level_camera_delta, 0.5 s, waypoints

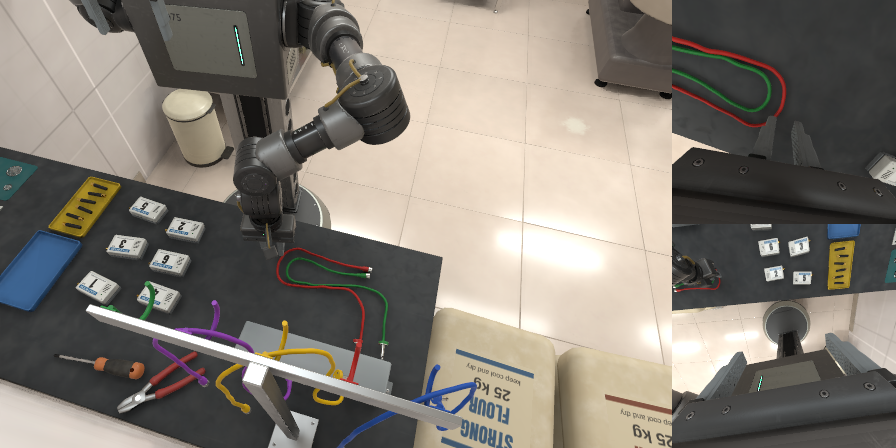R -360 413 695, 0 100 0, -99 0 14, 110. L -134 824 472, 0 100 0, -100 0 5, 23. Base. Camera 879, 1 83 55, 100 -2 0

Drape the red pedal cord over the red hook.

L501542480500501500500 B500500500
